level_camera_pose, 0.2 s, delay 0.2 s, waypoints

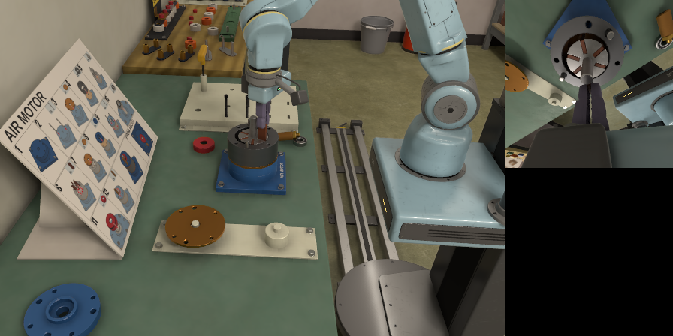R 30 451 801, 1 100 -1, 54 0 84, 4. Base. Camera 574, 1 58 81, 100 -2 0
R507613450501600499554500584004 B500500500

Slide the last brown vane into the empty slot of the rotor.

R507619450500600500554500584000
